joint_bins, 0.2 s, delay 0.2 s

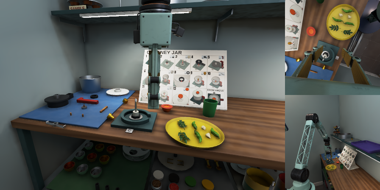R joints 18 25 116 -3 38 130, 653 -213 115, 2 -4 -100, -56 83 -4, 87. Torso joints 31. Camera 416 180 266, 55 -78 -30, -81 -58 1

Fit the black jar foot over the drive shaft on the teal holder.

121 133 113 122 134 111 55 128
